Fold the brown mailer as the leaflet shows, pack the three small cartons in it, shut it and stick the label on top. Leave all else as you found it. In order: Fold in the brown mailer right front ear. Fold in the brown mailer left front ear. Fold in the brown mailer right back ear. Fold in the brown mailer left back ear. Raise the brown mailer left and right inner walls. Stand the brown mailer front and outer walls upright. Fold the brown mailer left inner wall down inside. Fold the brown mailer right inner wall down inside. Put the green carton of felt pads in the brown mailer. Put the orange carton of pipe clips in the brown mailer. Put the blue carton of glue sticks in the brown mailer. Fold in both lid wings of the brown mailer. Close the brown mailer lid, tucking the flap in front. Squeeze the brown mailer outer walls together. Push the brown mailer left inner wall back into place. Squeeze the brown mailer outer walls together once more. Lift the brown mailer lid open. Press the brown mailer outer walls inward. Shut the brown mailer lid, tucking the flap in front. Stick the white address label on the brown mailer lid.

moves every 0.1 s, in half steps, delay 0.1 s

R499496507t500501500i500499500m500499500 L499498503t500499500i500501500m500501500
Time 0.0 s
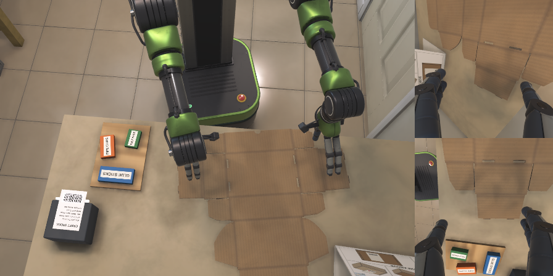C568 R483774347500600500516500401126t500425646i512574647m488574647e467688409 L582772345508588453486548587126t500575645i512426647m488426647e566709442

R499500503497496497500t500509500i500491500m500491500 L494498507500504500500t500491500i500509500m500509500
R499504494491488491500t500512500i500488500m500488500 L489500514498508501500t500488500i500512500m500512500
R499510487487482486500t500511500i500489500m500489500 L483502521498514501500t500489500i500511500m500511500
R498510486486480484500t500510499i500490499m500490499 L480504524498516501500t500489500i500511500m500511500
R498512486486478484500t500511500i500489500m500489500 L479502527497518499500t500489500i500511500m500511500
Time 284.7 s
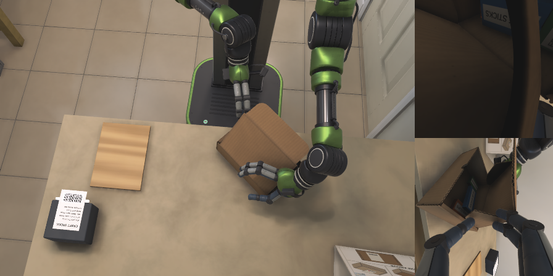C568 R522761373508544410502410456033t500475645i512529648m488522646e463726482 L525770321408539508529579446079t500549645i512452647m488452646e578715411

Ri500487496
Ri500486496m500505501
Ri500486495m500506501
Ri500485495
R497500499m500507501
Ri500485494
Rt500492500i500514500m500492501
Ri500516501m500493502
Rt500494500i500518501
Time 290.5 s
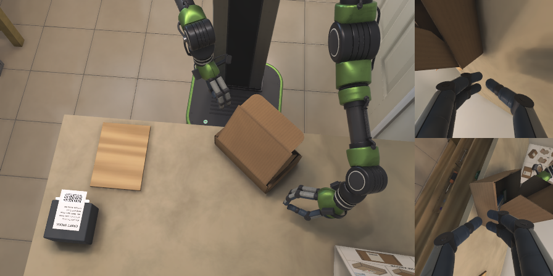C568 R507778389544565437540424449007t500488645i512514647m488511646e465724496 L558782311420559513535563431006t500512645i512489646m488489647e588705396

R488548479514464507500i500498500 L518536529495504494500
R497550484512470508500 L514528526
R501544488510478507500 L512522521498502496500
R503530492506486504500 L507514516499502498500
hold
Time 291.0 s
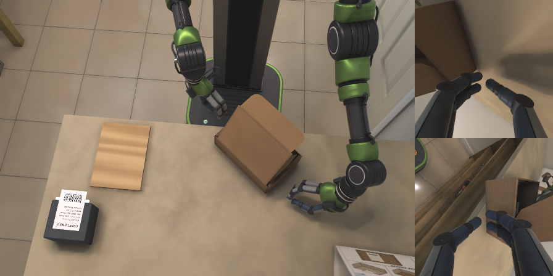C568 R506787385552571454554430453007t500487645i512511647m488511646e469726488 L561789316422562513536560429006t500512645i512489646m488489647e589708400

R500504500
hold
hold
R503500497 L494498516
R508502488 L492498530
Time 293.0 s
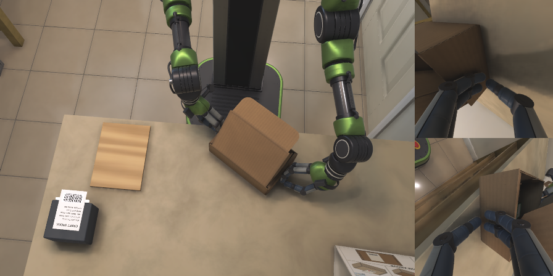C568 R503790372558572462560430461004t500487645i512510646m488506645e472727473 L556789330422562505543560433002t500512645i512494645m488491646e585720421

R438498436499470503500i500503501m500512504 L472502520500470500500i500487503
R439498433499468503500 L470502520500470500500i500486503
R441498432499468503500i500504502m500513504 L468502521500470500500i500486503m500495501
R443496432501468502500i500505502m500513504 L463502521500470500500i500485504
R446496430501470502500m500514504 L462502522500470500500i500485504
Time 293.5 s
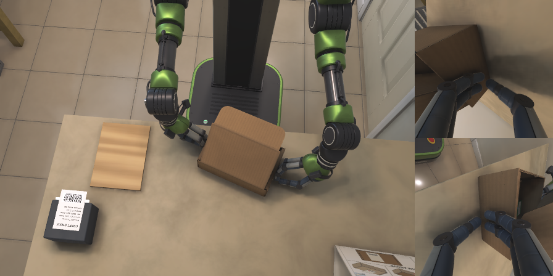C568 R490790360565572475567430475004t500487645i512509646m488508646e471726457 L552789332422562489556560443004t500512645i512492645m488490646e583724431

R452496432501470502500m500514503 L460502523500472500500i500485504m500495502
R456496437499472503500i500506501m500514503 L462500522499474498500i500485504
R464496446499474503500i500506502m500515503 L463500519499476498500i500485504m500494502
R473498455499478503500i500507502 L466500518500478500500i500485503m500494502
R482498464499484503500 L471500513500484500500i500486503
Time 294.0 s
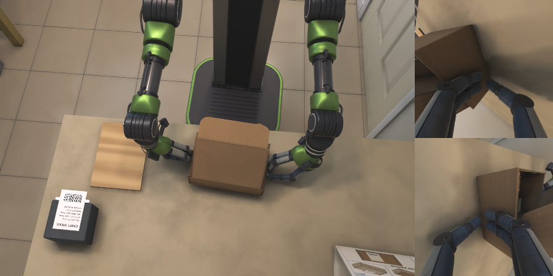C568 R478790346569571490571430490005t500487645i512509646m488510647e466719434 L545790335426562474566560455006t500512645i512489647m488490646e581726443

R488498475499488503500i500507502m500514503 L476500511500488500500
R493498485 L487500506m500494502
R491500495i500508502 L499500503
R484500503i500507502 L515500500
R471500504 L528498498i500490502
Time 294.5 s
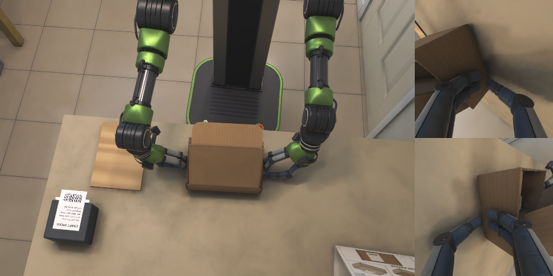C568 R475790343570571493571430493010t500487645i512514647m488515648e464716428 L544790336427562471568560459010t500512645i512484648m488486648e580726445

R454498505i500500501m500506501 L545498497i500495501m500501500
R444498508i500496499m500495499 L556498497i500505499m500504499
R457498506i500495499m500490498 L546500499i500510497
R476498504m500490497 Li500510497
Ri500498499m500493498 Li500507498m500502499
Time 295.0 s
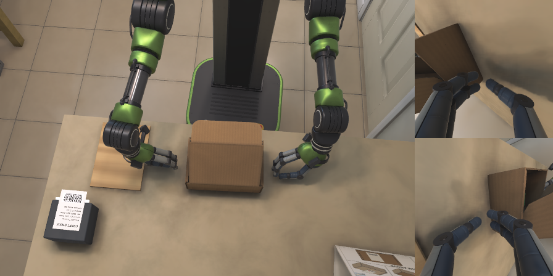C568 R466790344569572493572431494010t500487645i512513647m488516648e461715428 L553790336428562470568560459009t500512645i512484648m488487647e581726444

L503498501
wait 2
R499500503
R500496504t500495500i500505500m500505500 Lt500505500i500496500m500496500
R494484516500508500500t500488500i500512500m500512500 L501494497501502502500t500513500i500487500m500487500
R490466531501520502500m500512500 L502488490502504504500t500521500i500479500m500479500
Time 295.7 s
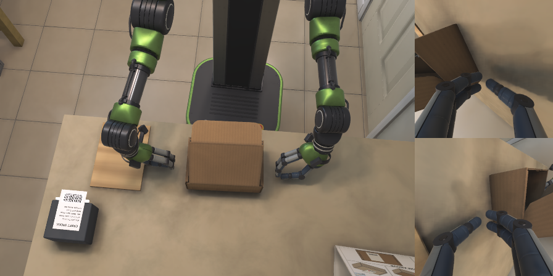C568 R465790344569572493572431494009t500486645i512512647m488512647e461715428 L553790335428562470569560459008t500513645i512488646m488488647e582726444

R487448548501532502500 L503482483505506506500t500525500i500476500m500477500
R486434561501540502500 L503478479506508508500t500525500i500474500m500474500
R490430570500546500500 L504474474507510510500
R496430574500548500500 L505470472507512510500
R506434576500550500500 L504466465509514511500
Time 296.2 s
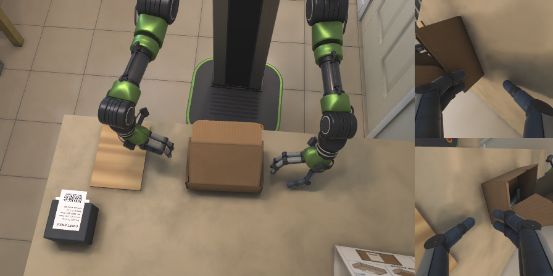C568 R463780353565573479570432478031t500475645i512523647m488524647e464722444 L554786332424560476564564458072t500545646i512456647m488457647e582725438

R518436578502548499500 L506462460510514513500
R525440579502548499500 L504460456511516515500
R531444578502548499500 L503460459511516515500
R539446577500548500500 L502460462508514514500
R550446572498548501500 L500464467508512512500
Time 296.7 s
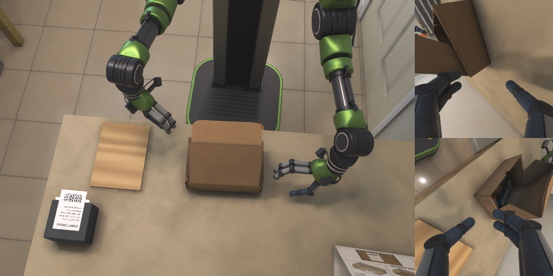C568 R466767368553574458558432454031t500475645i512524647m488524647e470727466 L554779324416553488553573457079t500548645i512453647m488453647e584721423

R573450564495546498500 L498468470507510510500
R595454549491544495500 L497474475506510508500
R615460536489538494500 L489482485
R628466521486534493500 L478490495
R634474509482532490500 L465496500
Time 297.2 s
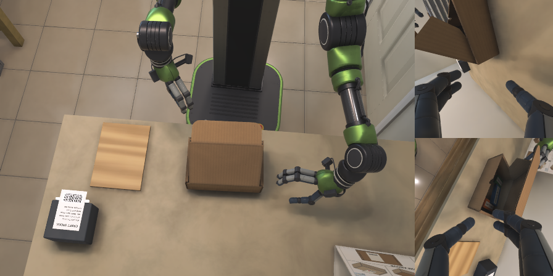C568 R484756379534571438538429440031t500475645i512524647m488524647e472726488 L553773318412547498544579457079t500548645i512453647m488452647e586715411

R634480501477534488500 L455498503
R629486494473534488500 L443500506
R624492488470534487500 L436500505
R615496483470532487500 L433500506
R605498479470530487500 L434500506
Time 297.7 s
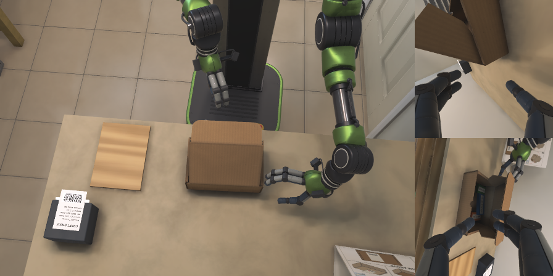C568 R510752378520557420519418446031t500475645i512524647m488524647e463725487 L543773318412547498544579457079t500548645i512453647m488452647e582716412

R589498477475526487500 L441500505
R570500479478520490500 L447498504
R544500486 L456498505
R524498494 L460498505
L467498504
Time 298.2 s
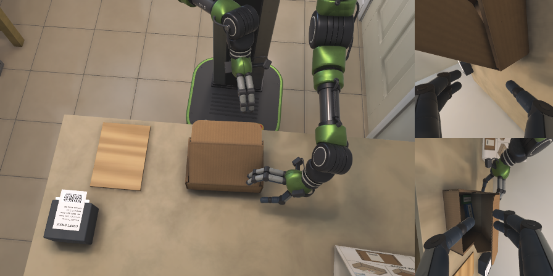C568 R525752373510543410506410457031t500475645i512524647m488524647e465726480 L532773319412547498544579457079t500548645i512453647m488452647e579716412

L471498504
R499500503500500500500 L482498504
hold
hold
hold
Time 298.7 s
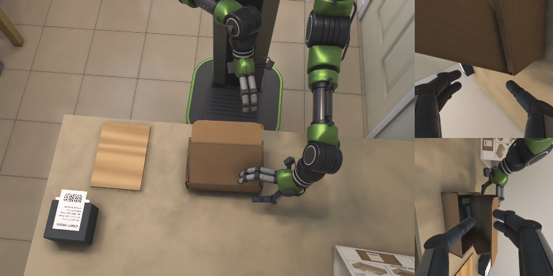C568 R526752373510542410505409458031t500475645i512524647m488524647e465726480 L527773319412547498544579457079t500548645i512453647m488452647e577716413

R499500492490500498500 L489498509503498501500
R498502481481500498500 L481498517504498500500
R495504469472500497500 L476498524504498500500
R494504463468500497500 L479498527504498500500
R496504462468500497500 L486498528504498500500
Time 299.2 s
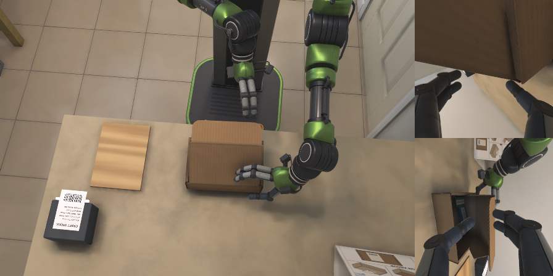C568 R526752369510532406504405468031t500475645i512524647m488524647e464726481 L524773321412547498544580459079t500548645i512453647m488452647e576717414

R497502464470500496500 L492498526
R499502468474498496500
R499502474479498498500
R499502483487500500500
R499500492493500499500
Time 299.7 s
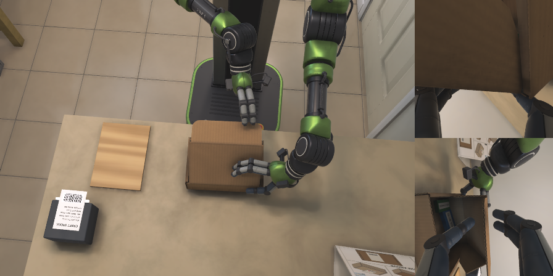C568 R525753362511514402502401486031t500475645i512524647m488524647e464726481 L523773325412547498544581461079t500548645i512453647m488452647e576719418

hold
R499498503
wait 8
Ri500499500m500499500
Rt500504500i500495500m500495500
hold
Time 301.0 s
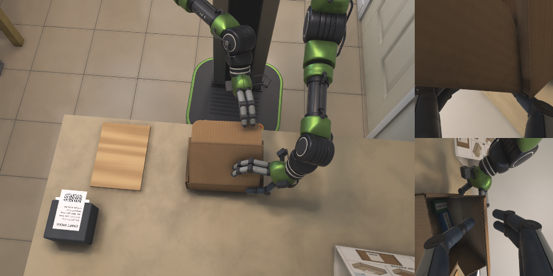C568 R525753361511512401502401488031t500475645i512523647m488524647e465726481 L523773325412547498544581461079t500548645i512453647m488452647e576718418

Rt500504500i500495500m500495500
Rt500504500i500495500m500495500
Rt500504500i500495500m500495500
Rt500504500i500495500m500495500
Rt500504500i500495500m500495500
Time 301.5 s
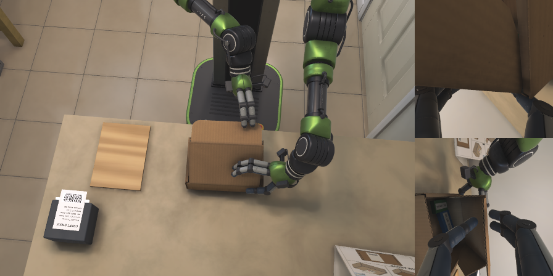C568 R525753361511512401502401488017t500482645i512515647m488516647e465726481 L523773325412547498544581461079t500548645i512453647m488452647e576718418

Rt500504500i500495500m500495500
Rt500504500i500495500m500495500
Rt500504501i500495500m500495500
Rt500504501i500494500m500495500
Rt500505500i500495500m500495500
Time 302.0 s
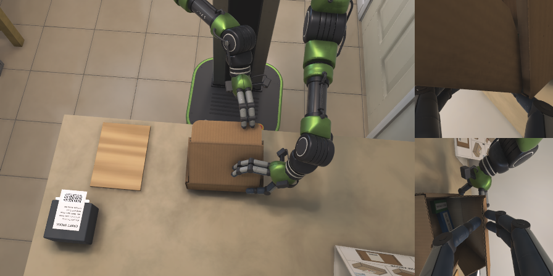C568 R525753361511512401502401488005t500487645i512509647m488510647e465726481 L523773325412547498544581461079t500548645i512453647m488452647e576718418

Rt500506500m500496500
Rt500506497i500495498m500496498
Rt500514492i500488494m500489494
Rt500522486i500481489m500483490
Rt500523486i500481489m500482490
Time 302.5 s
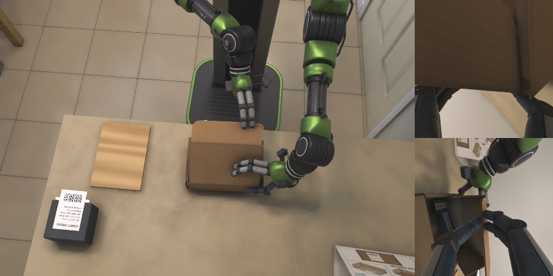C568 R525753361511512401502401488000t500491645i512506647m488506646e465726481 L523773325412547498544581461079t500548645i512453647m488452647e576718418

Rt500522487m500483491
Rt500522488i500482491
hold
hold
R498506501494500501500 L501498502503498501500
R500512500487500500500 L502498504504496500500
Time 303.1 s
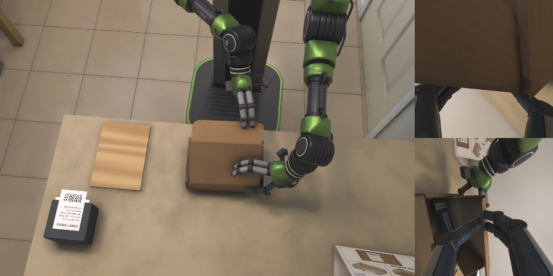C568 R525753361511511401502401489000t500491645i512506646m488506646e465726481 L523773325412547498544581461079t500548645i512453647m488452647e576718418

R499522498479500498500 L502496504506496499500
R500526496474500496500 L502498504506496499500
R500532489472500495500
R499536483470500496500 L502498504504498500500
R500536480470500496500
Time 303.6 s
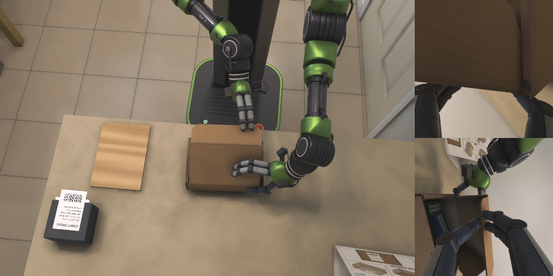C568 R525757360511495401500400505000t500491645i512506646m488506646e464726481 L523773325412547498545582465080t500549645i512453647m488452647e576718417

R500534480474498496500
R500524487
R501514493
L500500504
Lt500498501
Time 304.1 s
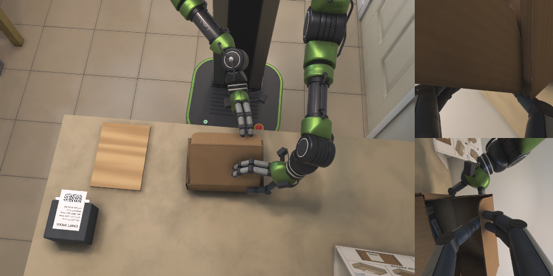C568 R524761357511480403498402520000t500490646i512506646m488508646e467727478 L523773325412547498545582465081t500550645i512453647m488452647e576718417

Lt500497501
hold
R500504500509500500500t500512494i500491496m500490496 L500500504500498500500
R499506503521498503500t500500499i500499500m500499500 L500500504t500496500
R499506507532498503500t500499500i500501500m500501500 L500500504500496500500
R500504509539496504500t500498500i500503500m500503500
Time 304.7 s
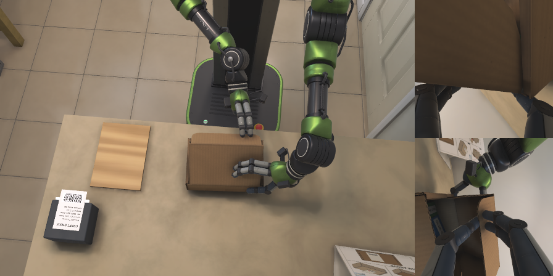C568 R524762357511485402500401515003t500488646i512506646m488508646e467727479 L523773325412547497545582465079t500549646i512453647m488452647e576718417

R500504509544496504500t500498499i500504500m500504500 L501498506
R501510508546498505500t500494499i500509500m500507500 L501498506499498498500
R501514506548498504500t500486499i500517499m500515500 L501498506497500499500
R502516504549498506500i500517499m500515499
R503516503549498506500t500493500i500509500m500513499 L502500504497500499500
